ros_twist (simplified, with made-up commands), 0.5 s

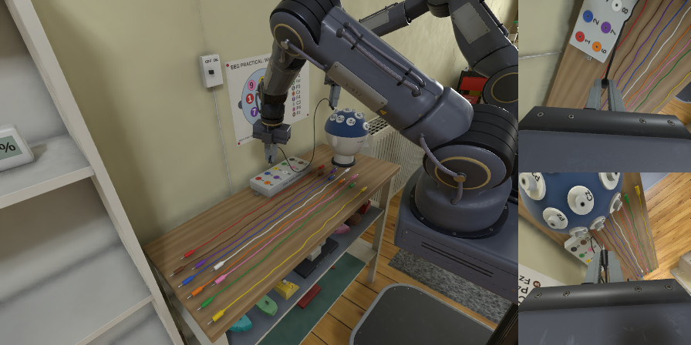R 554 -165 277, -11 39 -91, -87 41 28, 11. L 568 168 181, 16 -3 -99, -90 -40 -14, 10. Base. Camera -1 703 577, 66 -56 -50, -68 -73 -9

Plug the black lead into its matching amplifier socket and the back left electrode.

right_twist: {linear: {x: 0.097, y: -0.123, z: 0.054}, angular: {x: 0.65, y: 0.00, z: -0.29}}
right_gripper: {position: 0.000}
left_twist: {linear: {x: 0.122, y: -0.197, z: -0.004}, angular: {x: -0.49, y: -0.17, z: 0.19}}
left_gripper: {position: 0.000}
cmd_vel: {linear: {x: 0.000, y: 0.000}, angular: {z: 0.000}}
